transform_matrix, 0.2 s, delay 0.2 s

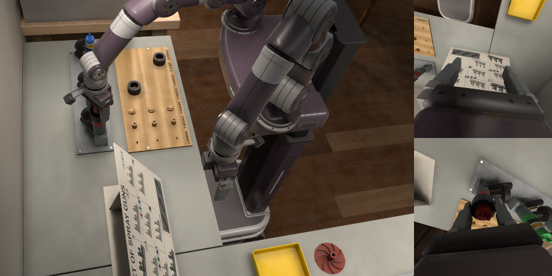R 546 -23 155, 0 0 -100, 59 -81 0, 50. L 283 365 358, 0 0 -100, 0 100 0, 94. Base. Camera 563 840 1315, -25 -51 -82, -96 22 15
right matrix: 0.808 0.589 0.000 0.546 0.589 -0.808 -0.002 -0.023 -0.001 0.002 -1.000 0.155; gripper: 0.050
left matrix: -1.000 0.000 -0.001 0.283 0.000 1.000 0.005 0.365 0.001 0.005 -1.000 0.358; gripper: 0.094
base: 0.000 0.000 0.000

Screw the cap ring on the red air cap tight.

right matrix: 0.522 0.853 0.000 0.548 0.853 -0.522 -0.002 -0.023 -0.001 0.001 -1.000 0.156; gripper: 0.062
left matrix: -1.000 0.000 -0.001 0.283 0.000 1.000 0.004 0.365 0.001 0.004 -1.000 0.358
